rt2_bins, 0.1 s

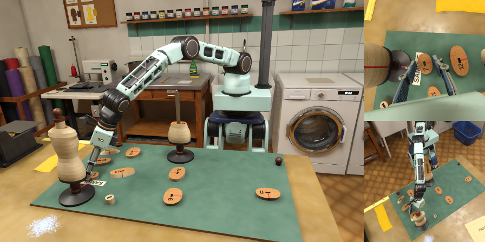R 636 -488 42, 16 -44 -88, -94 -34 0, 52. Base. Camera 1316 48 517, -90 -24 -36, -24 97 -5

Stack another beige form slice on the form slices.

0 128 128 128 128 128 128 160 128 128 128
